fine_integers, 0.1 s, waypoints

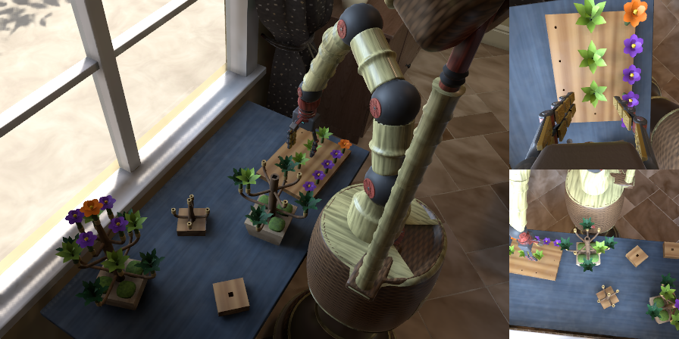R 427 -289 139, -1 1 -100, -100 3 1, 80. Base. Camera -83 839 1390, 36 -56 -75, -82 -56 3
42741,-28851,13853,-21883,22512,187,8022,0,0,0

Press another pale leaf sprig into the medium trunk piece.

42733,-28841,13522,-21874,22561,127,8022,71,1,0
